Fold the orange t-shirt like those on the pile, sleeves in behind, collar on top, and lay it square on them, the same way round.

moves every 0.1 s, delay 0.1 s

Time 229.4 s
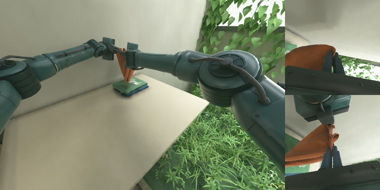C533 R483536408485514598518403517005e538525296 L461537434527520594518403516006e417533313 E508533

hold
hold
hold
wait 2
R481500483498496503500 L480500482499500500500
R463499465496492506500 L459500463
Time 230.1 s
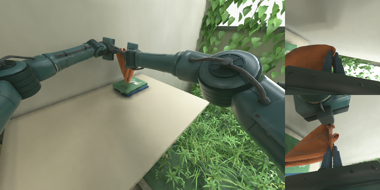C533 R483536408485514598519403517005e538525296 L460538433527521594518403516006e417533312 E508533

R454497456495492507500 L447498454500500499500
R463499465494493507500 L458500461
R503501504495496505500 L500500500501499498500
R543501541496499503500 L540500537502498497500
R551502547 L550504543501498498500
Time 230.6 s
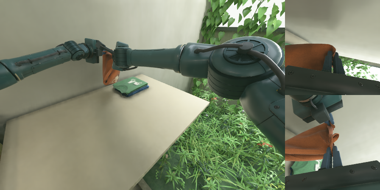C533 R475536401472521594527408529005e542521296 L450537425526519595515402516006e402534306 E508533

R535501531 L532503528501498499500
R522499520500500499500 L518499518502498498500
R523500520500500499500 L519500518
R523502521 L522502520501499499500
R521500521 L521502520501498499500
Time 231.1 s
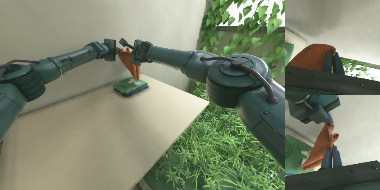C533 R489537413471523593527409531005e543527297 L463538436525517595512402514006e418535313 E508533

R516516516499500501500 L515518514
R509546508496500503500 L507545507501499500500
R499563499494501505500 L499562501499501502500
R491561492493503505500 L493561496494502505500
R489549488494504504500 L491548492492503507500
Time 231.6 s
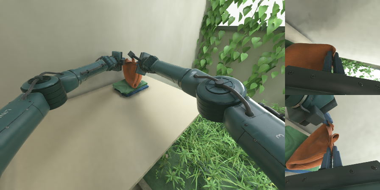C533 R493556417471527592532412536005e542538299 L468558440524519595514402516006e429545317 E508533

R493528491496503502500 L494527494495502505500
L499509498498501502500
R500500499
L500499500
hold
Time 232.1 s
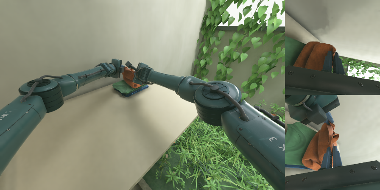C533 R491566415473530591536415539005e542541300 L466568438525526593520404521006e427547316 E508533

R500500500500500501500
R500497500 L500497500
R498488498501500500500 L498487498
R497478496501500499500 L496478497501501499500
R496474495501500499500 L495474496
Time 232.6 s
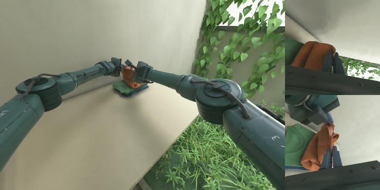C533 R490563414473529592536415538005e542540299 L465564438525526593520404521006e426545316 E508533

R495474496502500499500 L496474496501501499500
R494474496502500499500 L496475496501501499500
R495474495502500498500 L496475496501501499500
R495475495502500498500 L496475496501500499500
R495476496502500499500 L496476496501500499500
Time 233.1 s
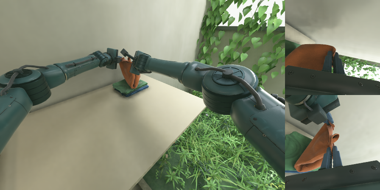C533 R487549412474527593533412535005e543532299 L463550436527524593518404519006e421539315 E508533

R494477495502500499500 L496476496
R495477495503500499500 L495477496501500500500
R495477495502500499500 L495477496
R496479497502500499500 L496480497
R497487498 L498488498
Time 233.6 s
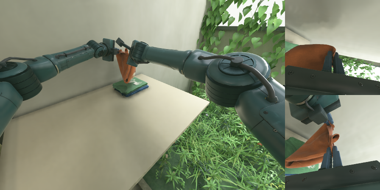C533 R485536409475525594531411532005e542526297 L460538433528522594518403518006e417534313 E508533

hold
L500500500501500499500
hold
hold
hold
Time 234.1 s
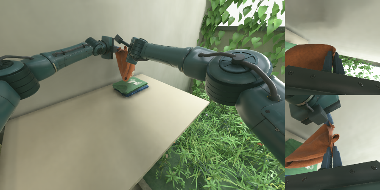C533 R484534409475524594531410531005e542524297 L460536433528521594517403517006e416533312 E508533

hold
hold
hold
hold
hold
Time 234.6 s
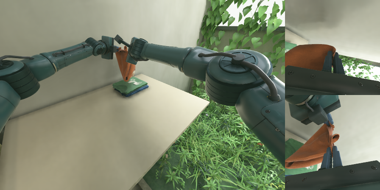C533 R484534409475524594531410531005e542524297 L460536433528521594517403517006e416533312 E508533

hold
hold
hold
hold
hold
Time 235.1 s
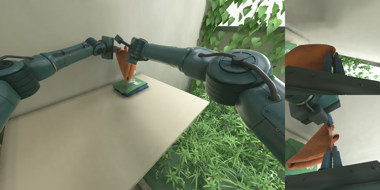C533 R484534409475524594531410531005e542524297 L460536433528521594517403517006e416533312 E508533

hold
hold
hold
hold
hold
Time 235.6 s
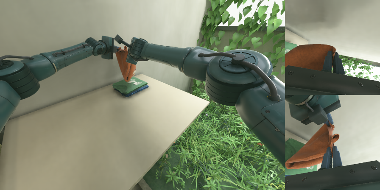C533 R484534409475524594531410531005e542524297 L460536433528521594517403517006e416533312 E508533

R480500482502499499500 L480500483
R461500463503498498500 L460500465
R451499455504497497500 L448498455e438499463
R461499464503497497500 L460499462
R503500503501498499500 L501501500501499499500
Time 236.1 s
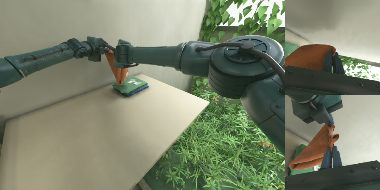C533 R469534395473520594527408528005e541519295 L444536419528521594517403517006e398532303 E508533

R543501540499499500500 L540501537502497498500
R552502547 L550503543501497498500
R535500531 L533502528
R521498520 L519499518502498498500
R522500521 L520501519
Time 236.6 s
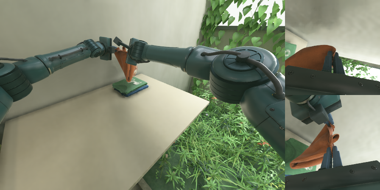C533 R484534409471521593526408529005e544523297 L458536432525518595513402515006e412533311 E508533

R524501522500500500500 L522502521501499499500
R522499521 L520500519
R516499514 L514500513501499500500
L506500506501499500500
R502500502
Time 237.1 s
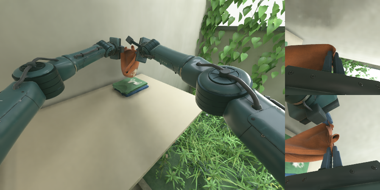C533 R494535418471522593526408530005e539532298 L468537440524516596512402513006e431535316 E508533

hold
R500500500
hold
hold
hold
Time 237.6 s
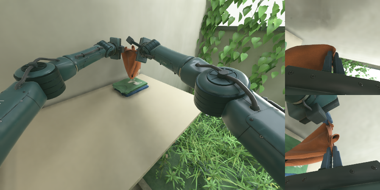C533 R494535418471522593526408530005e539533298 L468536440524516596512402513006e432535316 E508533

hold
hold
hold
hold
hold
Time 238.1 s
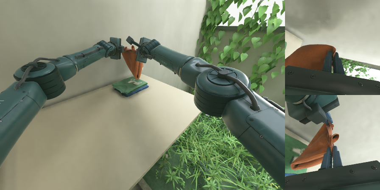C533 R494535418471522593526408530005e539533298 L468536440524515596512402513006e432535316 E508533

hold
hold
hold
hold
hold
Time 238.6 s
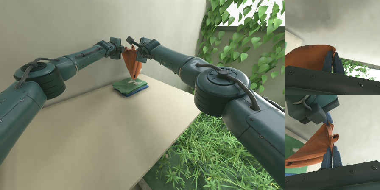C533 R494535418471522593526408530005e539532298 L468536440523516596512402513006e432535316 E508533

hold
hold
hold
hold
hold
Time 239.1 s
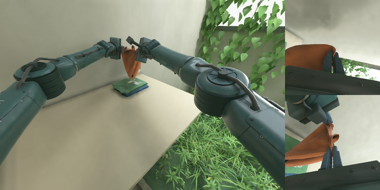C533 R494535418471522593526408530005e539532298 L468536440523516596512402513006e432535316 E508533

hold
hold
hold
hold
hold
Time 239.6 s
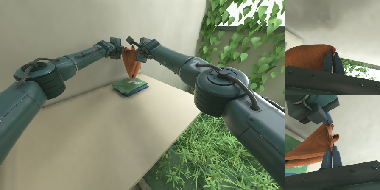C533 R494535418471522593526408530005e539532298 L468536440523516596512402513006e432535316 E508533

hold
hold
hold
hold
hold
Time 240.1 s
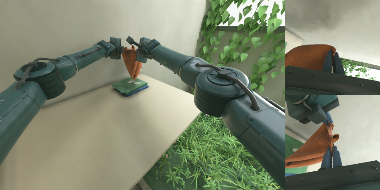C533 R494535418471522593526408530005e539532298 L468536440523516596512402513006e432535316 E508533

hold
hold
hold
hold
hold
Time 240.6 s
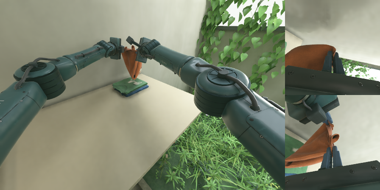C533 R494535418471522593526408530005e539532298 L468536440524516596512402513006e432535316 E508533

hold
hold
hold
hold
hold
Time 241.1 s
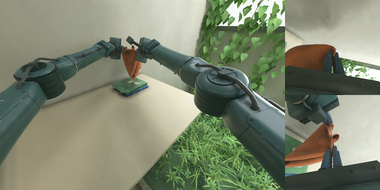C533 R494535418471522593526408530005e539532298 L468536440523516596512402513006e432535316 E508533

hold
hold
hold
hold
hold
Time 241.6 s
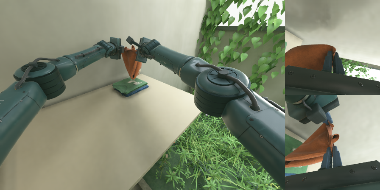C533 R494535418471522593526408530005e539532298 L468536440523516596512402513006e432535316 E508533

hold
hold
hold
hold
hold
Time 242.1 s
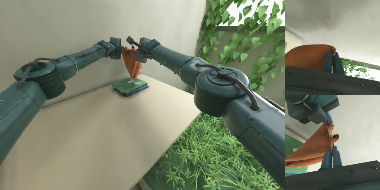C533 R494535418471522593526408530005e539532298 L468536440523516596512402513006e432535316 E508533

hold
hold
hold
hold
hold
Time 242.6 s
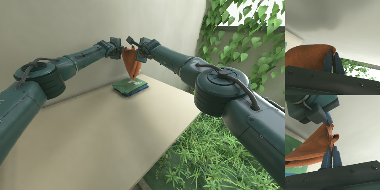C533 R494535418471522593526408530005e539532298 L468536440523516596512402513006e432535316 E508533

hold
hold
hold
hold
B500500503
B501501508
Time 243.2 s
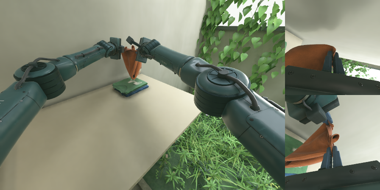C533 R494535418471522593526408530005e539532298 L468536440523516596512402513006e432535316 E508533

B501501510
B501501508
hold
hold
hold
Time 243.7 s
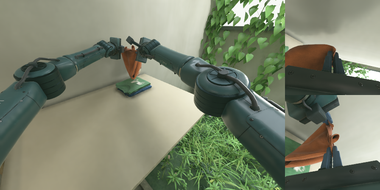C533 R494535418471522593526408530005e539533298 L468536440524515596512402513006e432535316 E508533

hold
hold
hold
hold
hold
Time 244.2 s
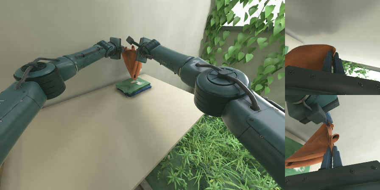C533 R494535418471522593526408530005e539533298 L468536440523516596512402513006e432535316 E508533

hold
hold
hold
hold
hold
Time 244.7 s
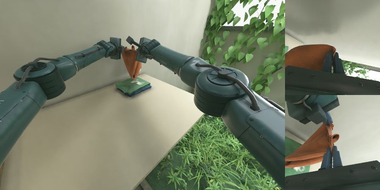C533 R494535418471522593526408530005e539533298 L468536440523516596512402513006e432535316 E508533

hold
hold
hold
hold
hold
